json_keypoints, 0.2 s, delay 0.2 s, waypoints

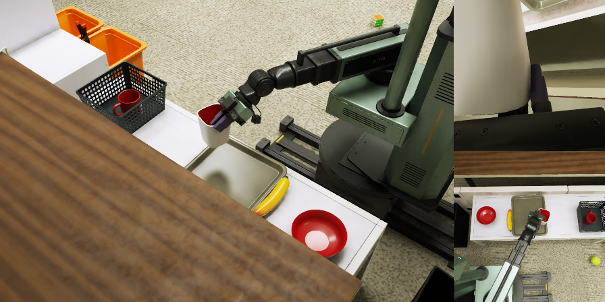R 334 577 606, 31 75 -58, -94 34 -6, 8. Camera -316 1333 1546, 43 -53 -73, -78 -63 0
{"arm": {"points": [297.0, 486.1, 675.3, 347.6, 571.8, 606.8, 321.2, 581.4, 605.1]}}

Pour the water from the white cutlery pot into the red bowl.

{"arm": {"points": [215.6, 476.4, 674.8, 230.1, 574.4, 606.3, 210.0, 574.4, 605.0]}}
